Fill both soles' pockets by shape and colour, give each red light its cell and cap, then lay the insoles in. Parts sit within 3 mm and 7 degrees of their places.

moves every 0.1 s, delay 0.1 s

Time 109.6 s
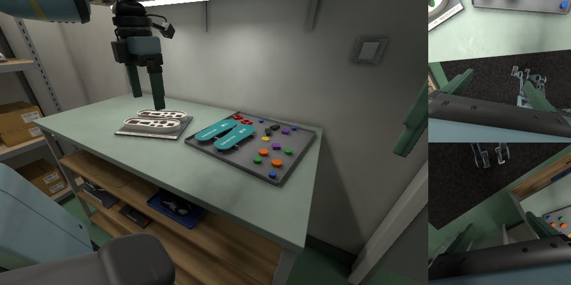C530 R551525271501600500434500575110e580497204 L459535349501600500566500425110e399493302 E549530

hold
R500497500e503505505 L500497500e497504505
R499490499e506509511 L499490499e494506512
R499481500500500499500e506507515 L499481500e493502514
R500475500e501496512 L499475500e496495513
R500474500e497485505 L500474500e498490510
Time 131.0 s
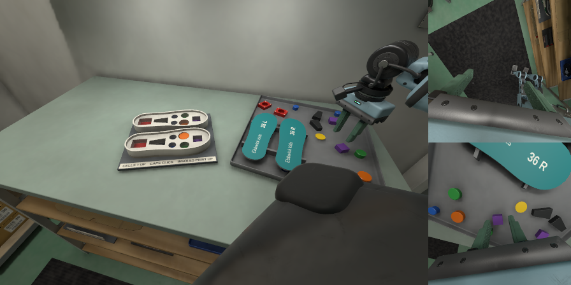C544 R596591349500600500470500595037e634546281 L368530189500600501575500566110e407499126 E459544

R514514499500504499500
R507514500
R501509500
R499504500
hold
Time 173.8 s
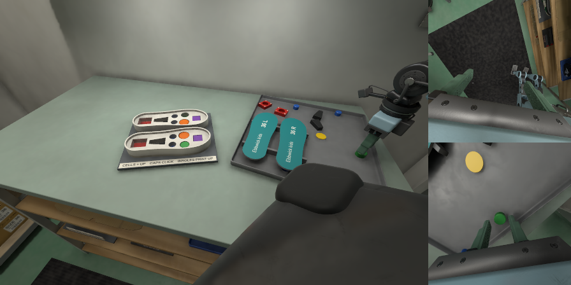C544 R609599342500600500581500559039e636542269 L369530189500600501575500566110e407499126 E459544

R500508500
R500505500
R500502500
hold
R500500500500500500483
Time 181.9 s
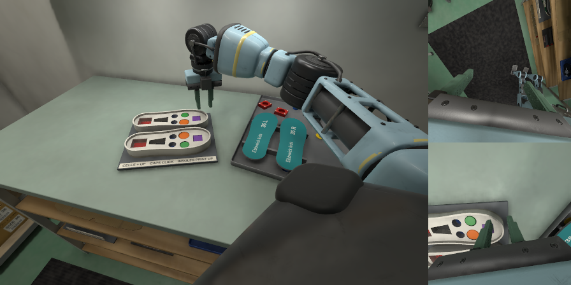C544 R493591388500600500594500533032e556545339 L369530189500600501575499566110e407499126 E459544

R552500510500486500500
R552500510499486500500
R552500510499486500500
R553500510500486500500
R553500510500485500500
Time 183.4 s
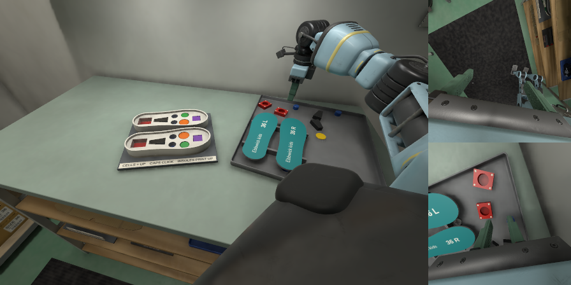C544 R574591404499600500545500589032e593545329 L369530189500600501575500566110e407499126 E459544

R515511504500495499500
R508512502
R503510501
R501505500
hold
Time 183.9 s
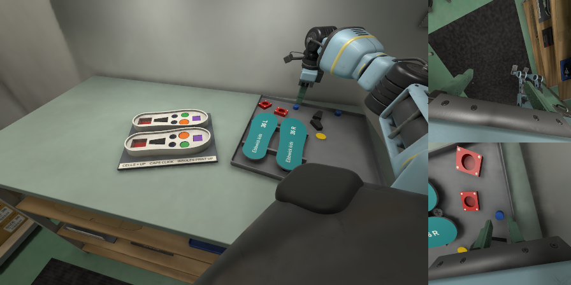C544 R580596406500600500540500592032e593546329 L369530189500600501575500566110e407499126 E459544

hold
hold
hold
R499506500
R498512500
R498514500
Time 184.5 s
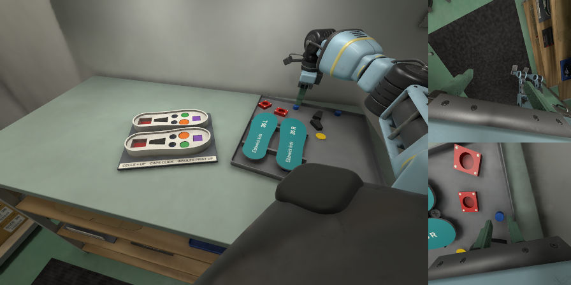C544 R580599406500600500540500592032e593547329 L369530189500600501575500566110e407499126 E459544

R499511500
R499508500
R500505500
hold
hold
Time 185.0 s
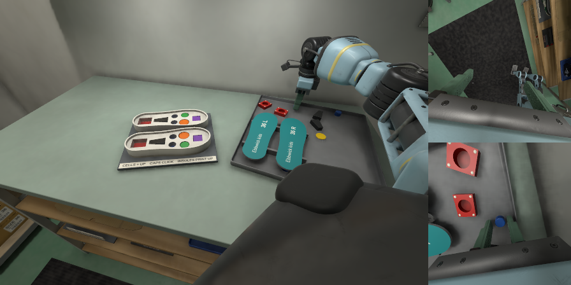C544 R580602406500600500540500592032e593548329 L369530189500600501575500566110e407499126 E459544

R500500500500500500483
hold
hold
hold
R500499500
R500494500
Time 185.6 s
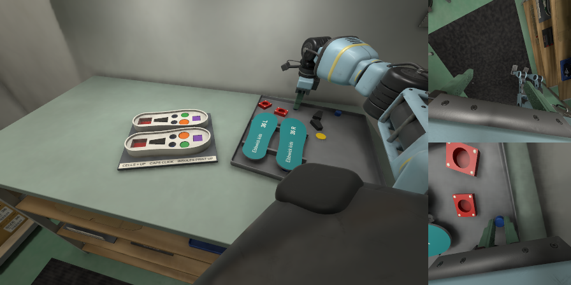C544 R580602406500600500540500592020e593548329 L369530189500600501575500566110e407499126 E459544

R500488499
R498480499
R494475499500501500500
R484475497500504500500e499489501
R475479495500506500500
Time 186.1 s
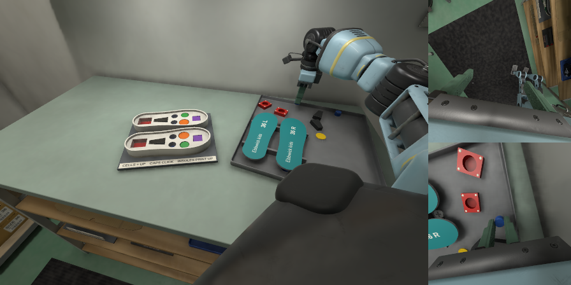C544 R578593405500600500541500591020e593544330 L369530189500600501575500566110e407499126 E459544

R464487493500509500500
R455496491500511500500
R450500490500512500500
R448500490499513500500
R447500490499514500500
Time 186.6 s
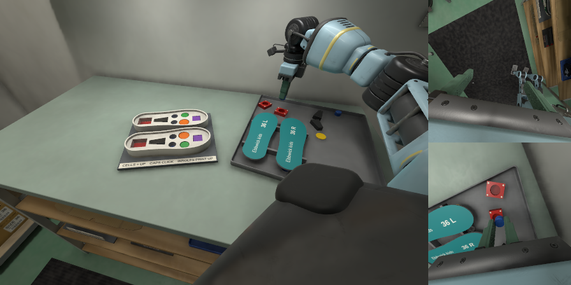C544 R556588401501600500558499582020e589544332 L369530189500600501575500566110e407499126 E459544

R447500489500514500500
R447500489500513500500
R447500490500513500500
R447500490500513500500
R447500490500513501500
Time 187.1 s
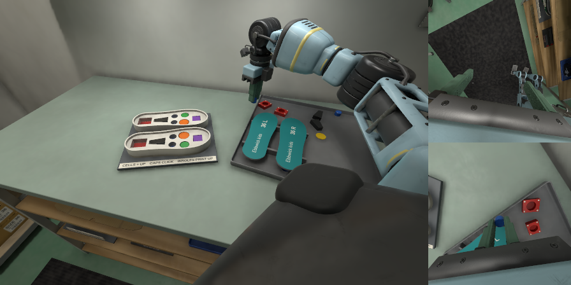C544 R527588395501600500576499565020e575545337 L369530189500600501575500566110e407499126 E459544

R447500490500514501500
R448500490500514500500
R448500489500513500500
R447500490500513500500
R447500490501513500500e457496501
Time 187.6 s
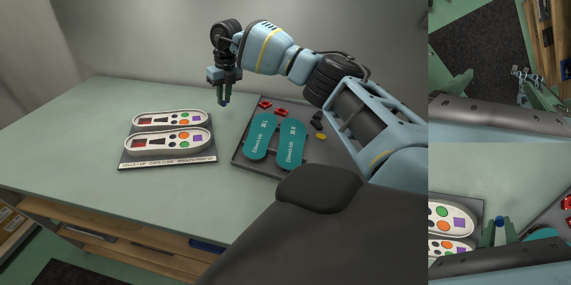C544 R499589389500600500590500544020e555545339 L369530189500600501575500566110e407499126 E459544

R447500490501513500500e456494498
R449500490500513500500
R451500490500513500500
R456499492501511500500
R464500493501509500500
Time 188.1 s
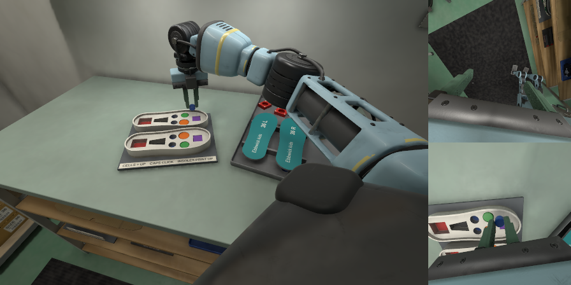C544 R472589383500600500598500521020e531543336 L369530189500600501575500566110e407499126 E459544

R473500495500507500500
R482501497500505500500
R490503498
R496506499
R499509500
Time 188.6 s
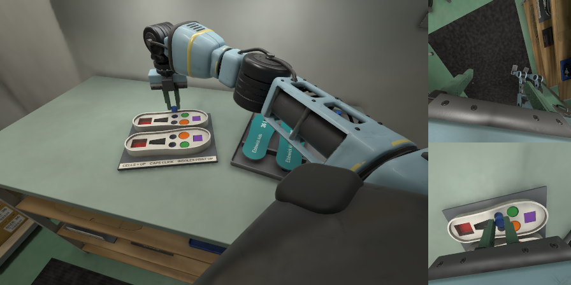C544 R461590381500600500599500512020e520543332 L369530189500600501575500566110e407499126 E459544

R500510501
R500507500
hold
hold
hold
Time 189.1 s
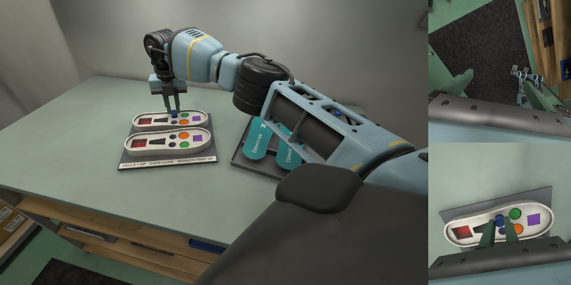C544 R461593381500600500599500512020e520544332 L369530189500600501575500566110e407499126 E459544

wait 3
R500501500
R500503499
R500505499
R500505500
R500505500
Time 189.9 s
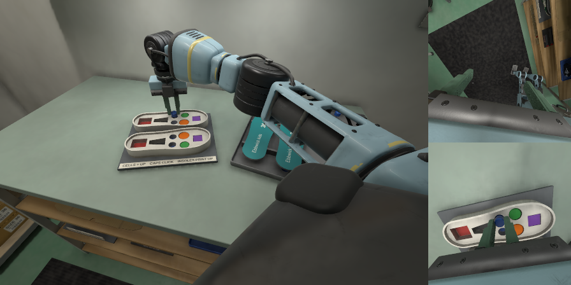C544 R461594381500600500599500512020e521545333 L369530189500600501575500566110e407499126 E459544

R500505499
R500505500
R500505500
R500504500
R500502500
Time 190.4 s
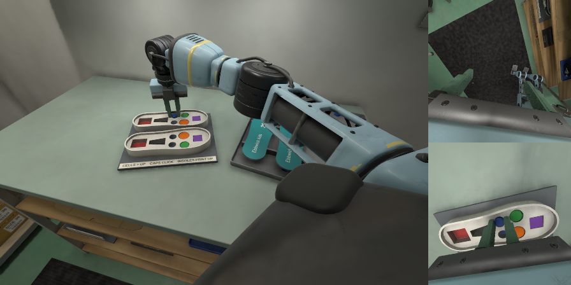C544 R460597380500600500599500512020e521546333 L369530189500600501575500566110e407499126 E459544

hold
hold
R500500500500501500510
R500500500500501500506
hold
hold
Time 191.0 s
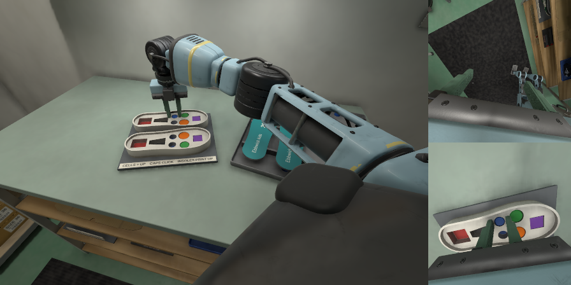C544 R461597381500600500599500511026e521546333 L369530189500600501575500566110e407499126 E459544

R500498500
R500493500
R502487500500498500507
R507484501500496500500
R516488501500493500500
R526494502500488500500
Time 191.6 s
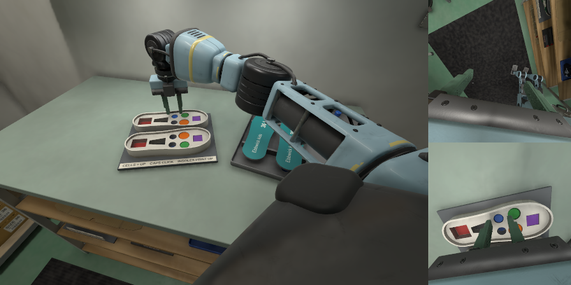C544 R463592381500600500599500515033e525544334 L369530189500600501575499566110e407499126 E459544

R537498503499482500500
R546500503499478500500
R551500503500476500500
R553500503500475500500
R553500504499474500500
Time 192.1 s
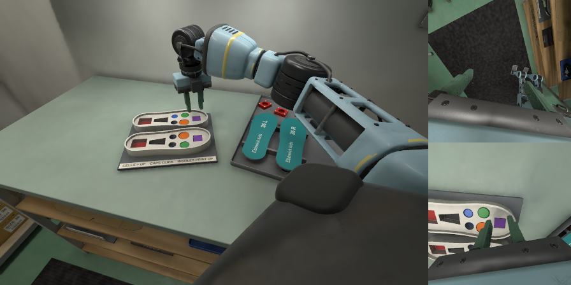C544 R485591383500600501587499550033e552545339 L369530189500600501575499566110e407499126 E459544

R553500504499474500500
R553500504499475500500
R553500504499475500500
R553501504500475500500
R553500503500474500500
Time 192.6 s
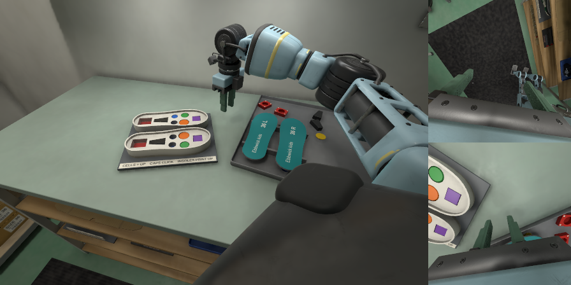C544 R514591385500600500554500584033e576546336 L369530189500600501575499566110e407499126 E459544

R553500503500474500500
R553500504499474501500
R553500504499474501500
R553500504500475500500
R553500504500475500500
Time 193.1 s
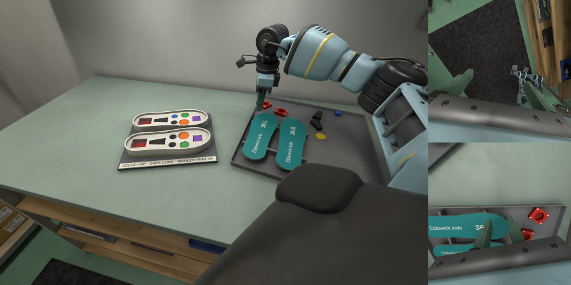C544 R542591387499600500509500600033e595545329 L369530189500600501575499566110e407499126 E459544

R553500504500474500500
R553500504500474500500
R553500504500474500500
R553500504500474500500
R552500504501474500500
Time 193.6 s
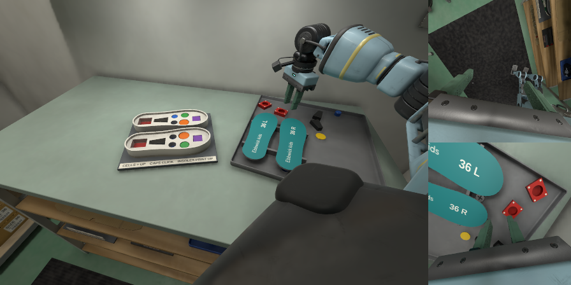C544 R571591390500600500462500593033e607544320 L369530189500600501575499566110e407499126 E459544

R552500504501474500500
R553500504500474500500
R552500504500475500500
R551500504500475500500
R546500504501477499500
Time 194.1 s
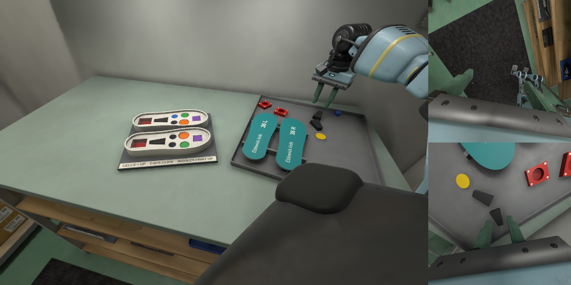C544 R599591392499600500424500565033e612543316 L369530189500600501575499566110e407499126 E459544

R539500503501481499500
R530503502500485500500
R521509502500489500500
R513513502500493499500
R506514500
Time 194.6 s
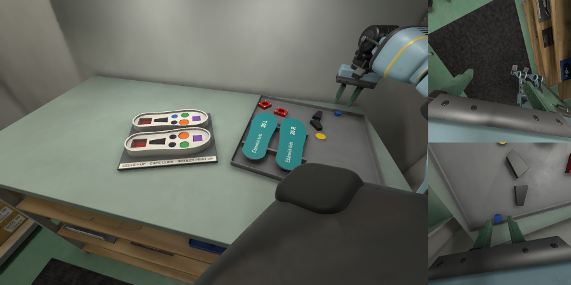C544 R616593393499600500409500541033e612543316 L369530189500600501575500566110e407499126 E459544

R502510500
hold
R500501500
hold
hold
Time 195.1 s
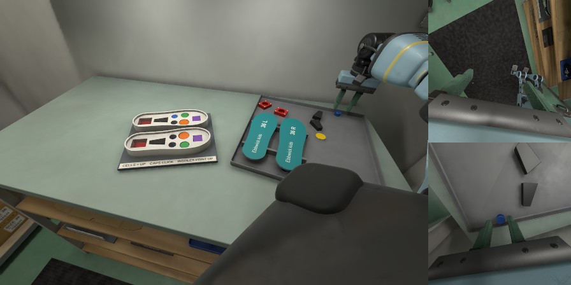C544 R617597393500600500408500540033e612543316 L369530189500600501575500566110e407499126 E459544

hold
R500505500500500500495
R501510501
R501512501
R500510500
R500507500
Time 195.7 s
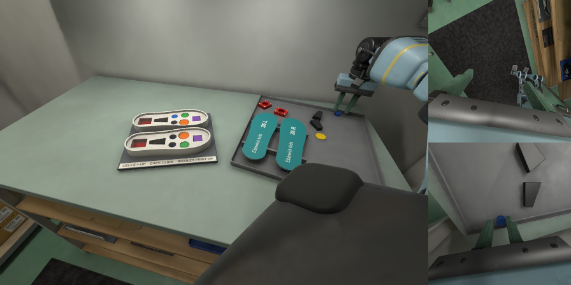C544 R618601394500600500408500540028e611544316 L369530189500600501575500566110e407499126 E459544

R500504500
hold
R500501500
hold
R500500500500500500487
hold
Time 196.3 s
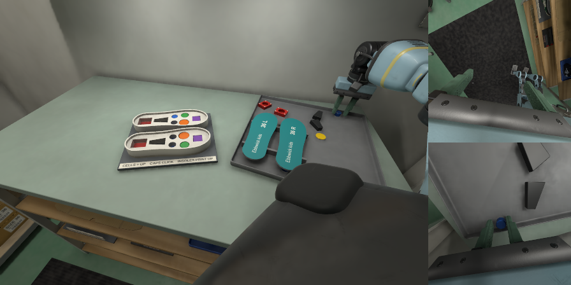C544 R617602394500600500408500540027e611544317 L369530189500600501575500566110e407499126 E459544

hold
hold
R500497500
R500491500
R498483499
R496476499
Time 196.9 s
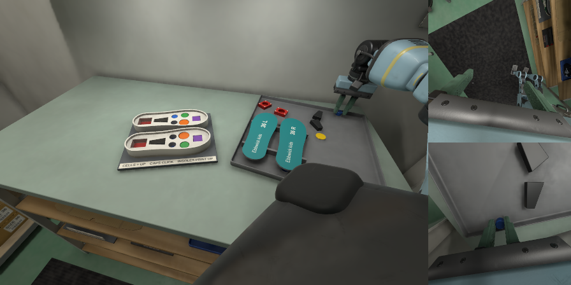C544 R617600394500600500408500540020e612544316 L369530189500600501575500566110e407499126 E459544

R490474497500499500500
R480477493500498500500
R469484489500497500500
R458492486499496500500
R451498485499495501500
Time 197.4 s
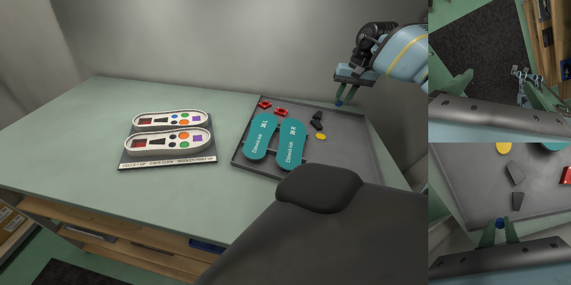C544 R607589390501600500407500537020e615542313 L369530189500600501575500566110e407499126 E459544

R448501484499495501500
R448501483500495501500
R447500483500495500500
R447500483500495500500
R447500483499494501500
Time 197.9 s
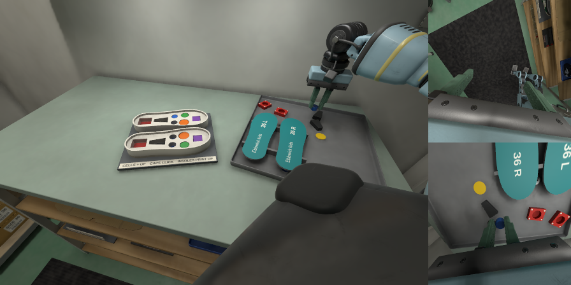C544 R579588381501600500404501528020e615542313 L369530189500600501575500566110e407499126 E459544

R448501483499494501500
R448501484500495500500
R448500483500495500500
R448500483499495500500
R448500484499495500500e477505519
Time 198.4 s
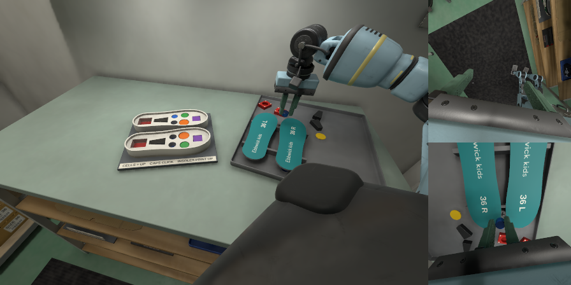C544 R551588372500600500402500518020e606545321 L369530189500600501575500566110e407499126 E459544

R447500484500495500500e475503519
R447499483500495501500
R448500483500495500500
R448500484500495500500
R448501483500494500500
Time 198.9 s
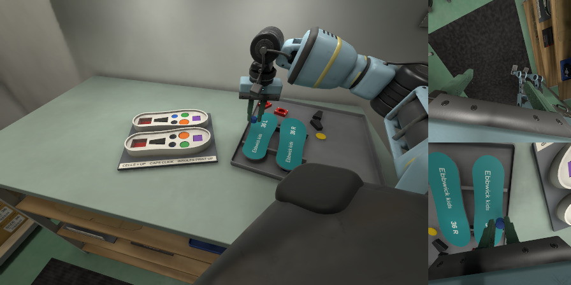C544 R523588362500600500400500509020e590547331 L369530189500600501575500566110e407499126 E459544

R448500483500494501500
R447500484500495501500
R448500484500495500500e456501512
R448500483500495500500e453498510
R448500483500495500500
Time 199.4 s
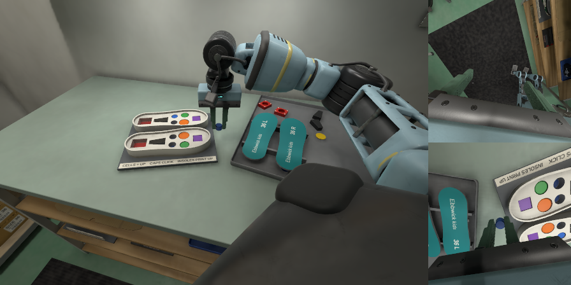C544 R495588353500600500400500499020e566549338 L369530189500600501575500566110e407499126 E459544

R449500484500495500500
R453500486500495501500
R459500487500496501500
R468500489500497501500
R476500492501498500500
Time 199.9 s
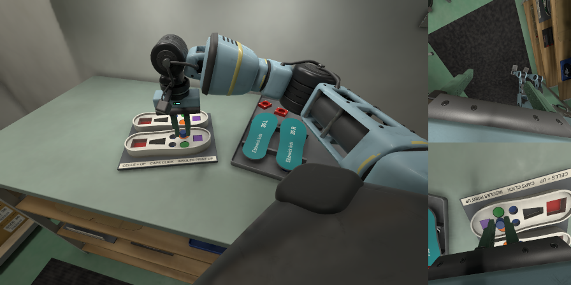C544 R470588345500600499400500490020e544549339 L369530189500600501575500566110e407499126 E459544

R485501496
R493504498500499500500
R498508499
R500511500
R500509500
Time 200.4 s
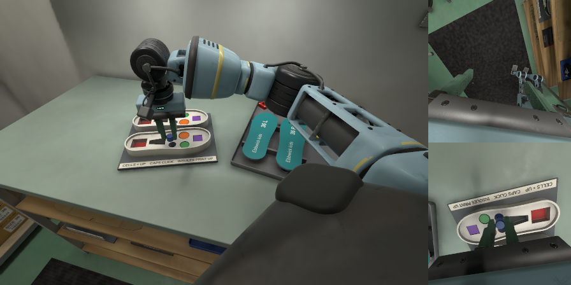C544 R464591343500600500401500489020e540550338 L369530189500600501575500566110e407499126 E459544

hold
hold
hold
R501501500
R501503500
R502505500
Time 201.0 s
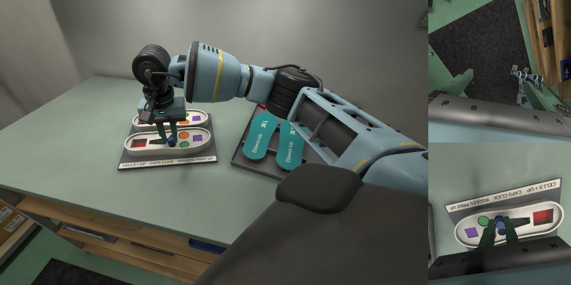C544 R464593343500600500401500489020e541551338 L369530189500600501575500566110e407499126 E459544

R502505499
R501504499
R500504500
R500505500
R500506500
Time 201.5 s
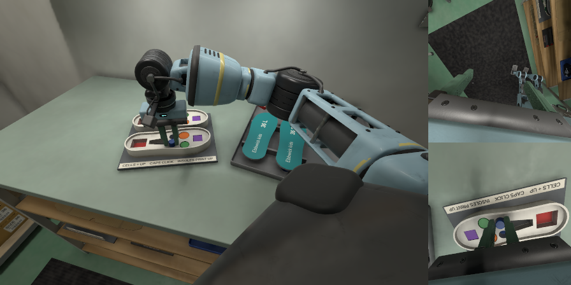C544 R465595343500600500401500488020e541552338 L369530189500600501575500566110e407499126 E459544

R500505500
R500505500
R500504500
hold
R500500500500500500500
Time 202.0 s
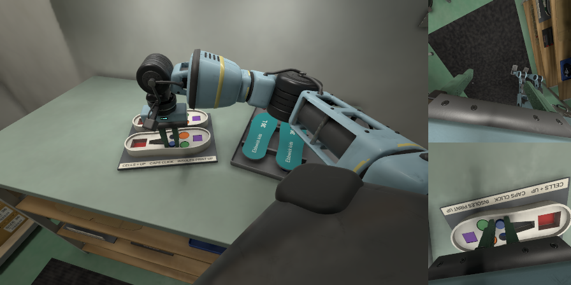C544 R465597343500600500401500489020e542553338 L369530189500600501575500566110e407499126 E459544

hold
hold
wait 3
R500500500500500500510
R500500500500500500506
hold
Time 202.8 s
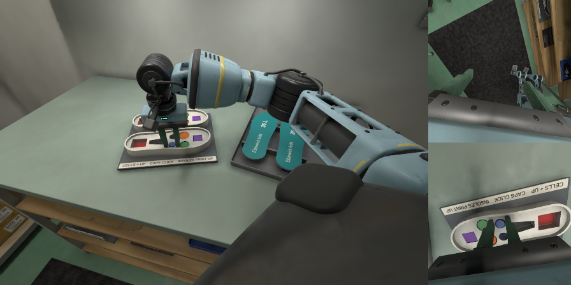C544 R465597343499600500401500489026e542553338 L369530189500600501575500566110e407499126 E459544

R500497500
R500493500500500499515
R502488502500501500500
R505487504500502500500
R512490510500504500500
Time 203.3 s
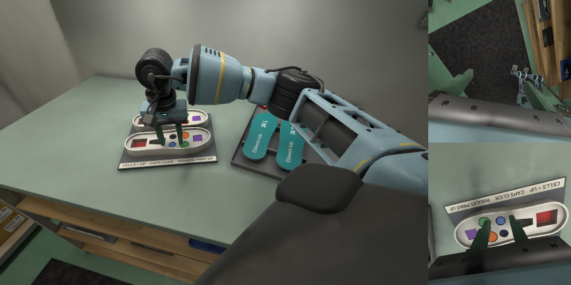C544 R466592343500600500401500490041e542551338 L369530189500600501575500566110e407499126 E459544

R520496516500507500500
R529499522500510500500
R536500527500512500500
R540500531500514500500
R541500532500515500500
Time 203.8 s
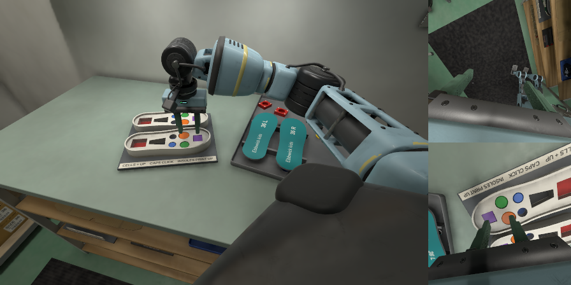C544 R482591356500600500400500509041e556551339 L369530189500600501575499566110e407499126 E459544

R541500532500514500500
R542500533500514500500
R542500533500515500500
R541500532500515500500
R541500532500514499500
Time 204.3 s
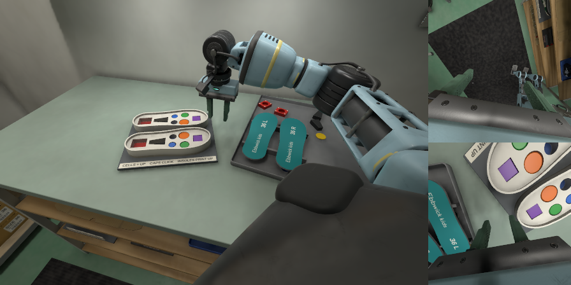C544 R504591374499600500407499536041e571550337 L369530189500600501575499566110e407499126 E459544

R541500532500514499500
R541500532500514500500
R542500533500514500500
R542500533501515500500
R541500533501515500500
